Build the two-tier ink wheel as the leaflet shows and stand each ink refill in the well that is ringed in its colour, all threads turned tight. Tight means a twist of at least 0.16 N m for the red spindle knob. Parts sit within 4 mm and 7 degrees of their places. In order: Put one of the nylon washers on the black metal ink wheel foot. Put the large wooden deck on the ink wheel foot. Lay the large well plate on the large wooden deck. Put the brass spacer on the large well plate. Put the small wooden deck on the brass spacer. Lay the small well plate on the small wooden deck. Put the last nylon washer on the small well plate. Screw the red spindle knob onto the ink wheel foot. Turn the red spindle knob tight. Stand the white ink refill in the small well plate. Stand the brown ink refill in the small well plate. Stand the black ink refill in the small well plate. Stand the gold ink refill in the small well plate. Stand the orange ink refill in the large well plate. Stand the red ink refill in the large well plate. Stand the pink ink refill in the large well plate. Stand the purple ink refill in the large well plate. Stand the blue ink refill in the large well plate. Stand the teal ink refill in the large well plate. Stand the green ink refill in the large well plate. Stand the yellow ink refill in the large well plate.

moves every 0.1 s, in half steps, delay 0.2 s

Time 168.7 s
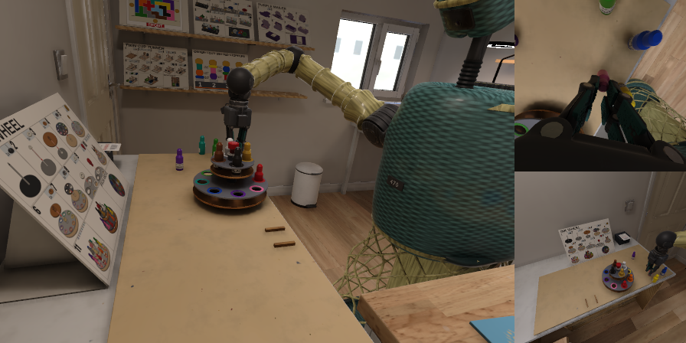C522 R490578493499600499590501543016e543502600

hold
R500474500e505498503
R502446498e508490503
R503420493500498500500e509476495
R504404485502496500500e508464489
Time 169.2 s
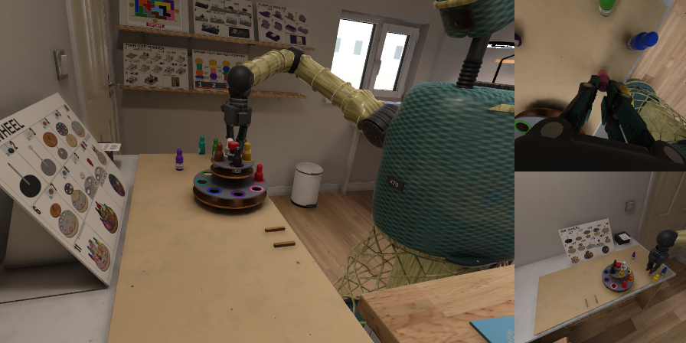C522 R490575493499600499590501543016e543502601

R506398475502494500500
R511400464502492500500
R517408449500490500500
R523418434500486500500e489446451
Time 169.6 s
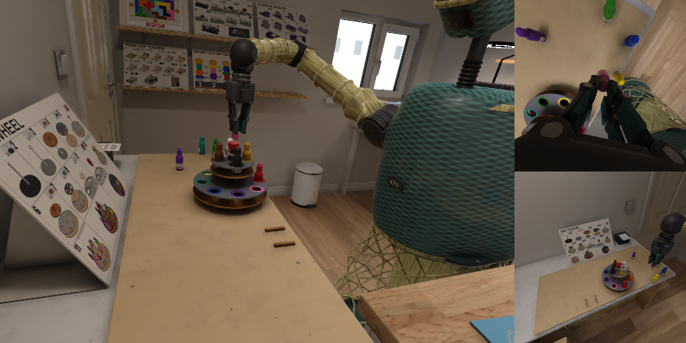C522 R492555489499600500589501546016e545495599

R527434421500482498500
R528452411500480498500
R531468405500480500500
R534478400498478500500e475456425
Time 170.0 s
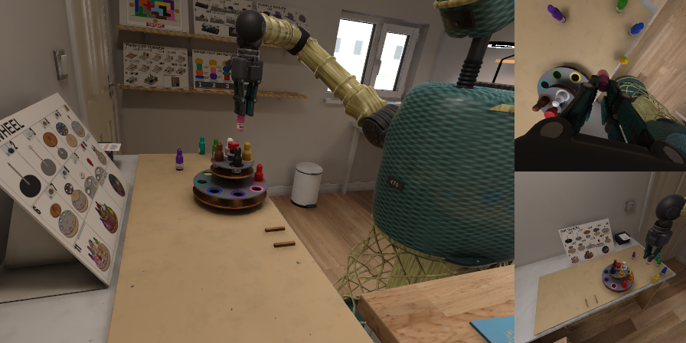C522 R497539475500600500583500556016e543483588

R534484398498478500500e471464423
R532486400498478500500e472466419
R532488400498478500500e476468417
R534490398498476498500e476472415
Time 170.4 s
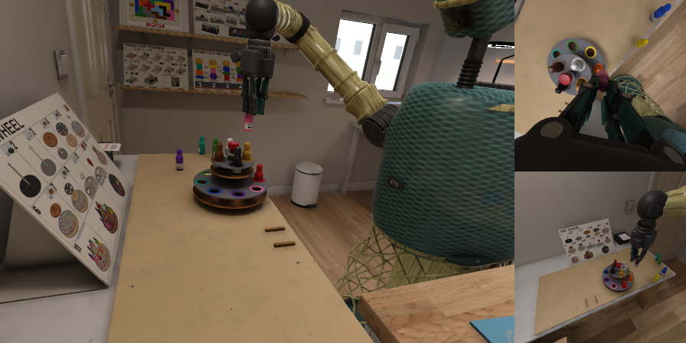C522 R504534454499600500573500568016e538472571

R531508405500478498500e474480419
R526532417500482500500e471492427
R520564441498488500500
R511588466498492500500
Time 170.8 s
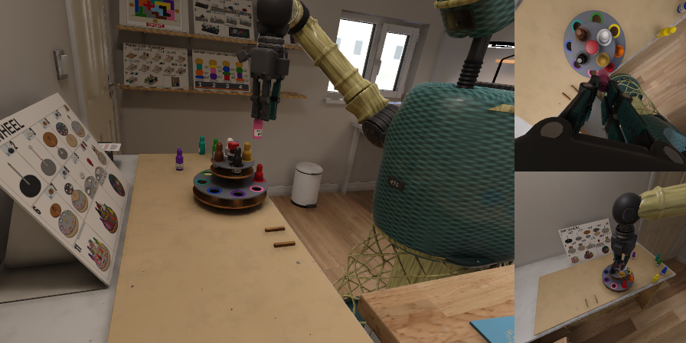C522 R511534433500600501561500579016e533466553

R504602485
R501600496e468532490
R500582500
R498556502
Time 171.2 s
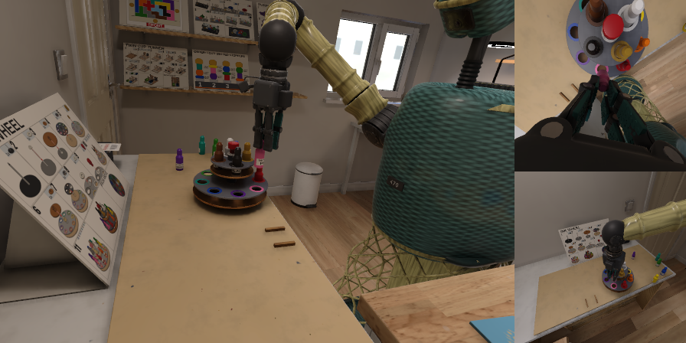C522 R513552426500600500557500582016e527468543

R502526502
R502508500
hold
hold
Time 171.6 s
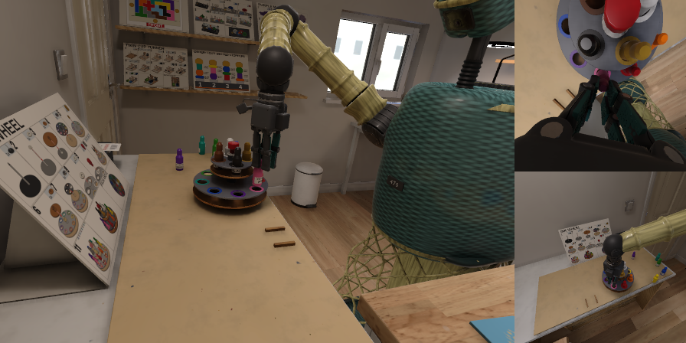C522 R513562426500600500557501582016e523472542

hold
hold
R502510500
R502522500
R500528500500500498500
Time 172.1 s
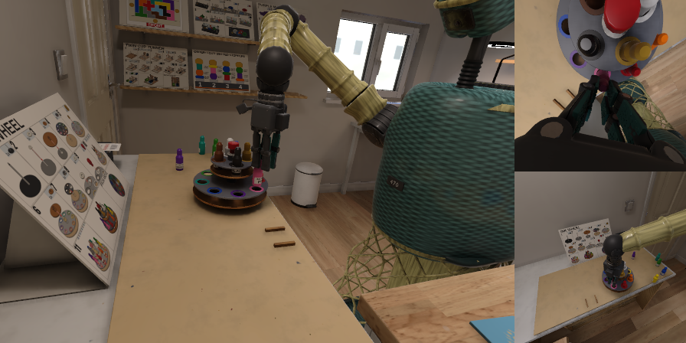C522 R513562426500600500557501582016e523472542

R500530500
R500530500
R502526500
R502514500
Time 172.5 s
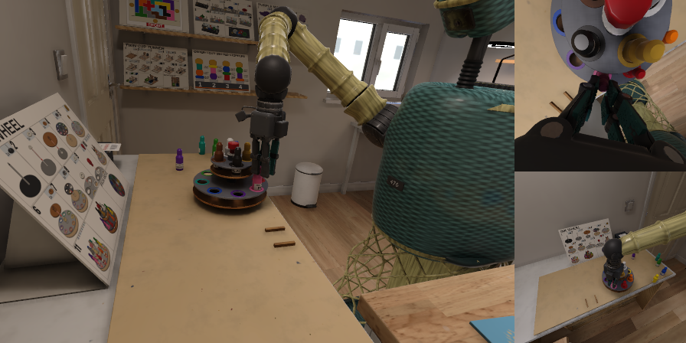C522 R513568426501600500557500582016e522474541

Re496508503
hold
hold
R500500498500498500515
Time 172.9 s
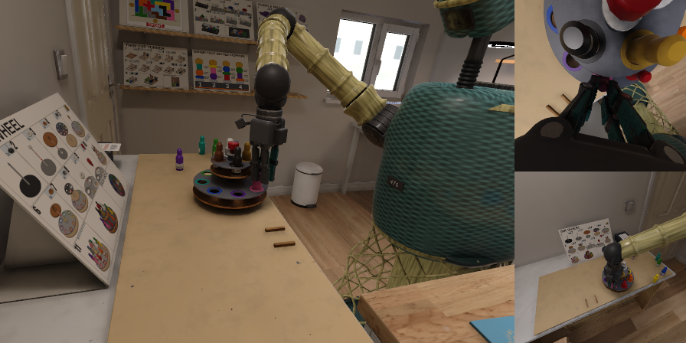C522 R513572426500600500557500582016e521475540

hold
hold
hold
R502494500
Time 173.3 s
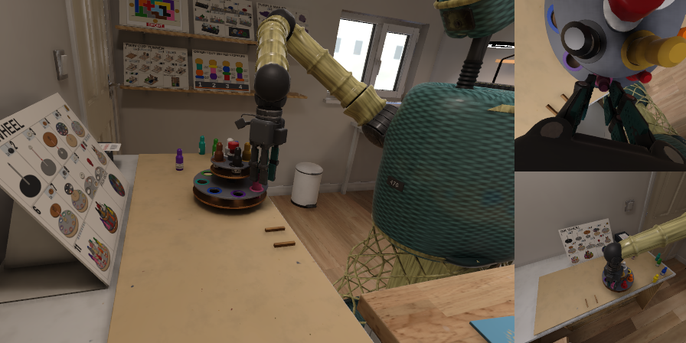C522 R513572426500600499556500583031e520476540

R500474500
R498448500500502500500
R495420505e523476521
R486402512500504502500e526478529
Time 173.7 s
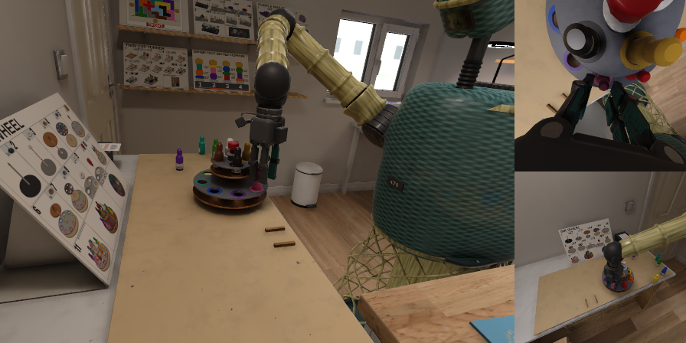C522 R513570426500600499556500583031e521475541

R468404527500508500500
R449420538500512500504
R431446552500516500500
R422474560502518500500e506516544
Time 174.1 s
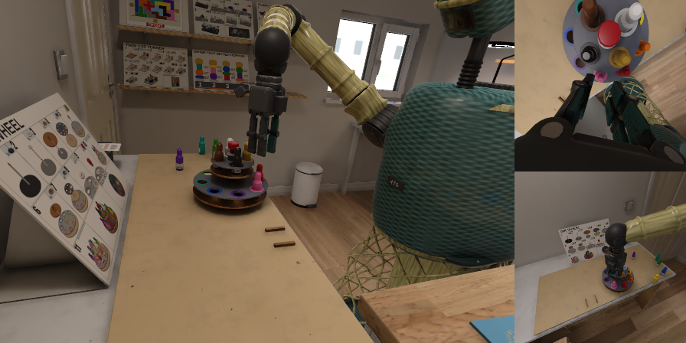C522 R510551429500600499559501581031e527470547

R416498565502518500500
R412514565502520500500
R414518565500520502500
R416518565500520502500e497528533
